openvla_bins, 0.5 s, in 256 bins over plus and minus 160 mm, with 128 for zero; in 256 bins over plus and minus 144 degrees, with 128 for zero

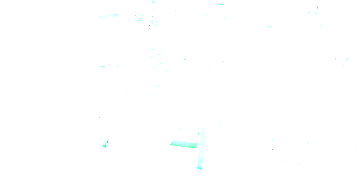R 316 -184 1101, 0 93 36, 79 -22 58, 128. L 27 -50 791, 0 93 36, 8 36 -93, 28. Base. Camera 403, 1 -93 -36

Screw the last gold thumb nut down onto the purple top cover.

128 128 128 128 128 128 255 115 126 170 128 87 112 56 128 128 128
